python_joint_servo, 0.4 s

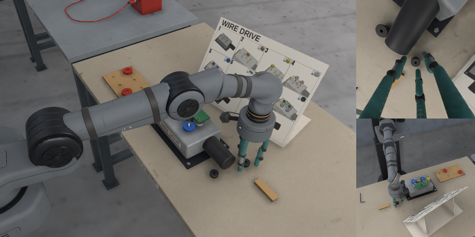R joints 12 -1 77 32 -25 85 -25, 722 -132 25, -1 0 -100, 19 98 0, 52. Torso joints 801. Base. Camera 161 -584 877, 39 60 -70, 84 -54 2
arm.servo_j([0.208, -0.015, 1.337, 0.558, -0.433, 1.489, -0.437])
arm.gripper.move(0.052)
torso.move(0.801)
base.move(0.000, 0.000, 0.000)

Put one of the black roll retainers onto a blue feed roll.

arm.servo_j([0.208, -0.015, 1.338, 0.553, -0.435, 1.495, -0.439])
arm.gripper.move(0.017)
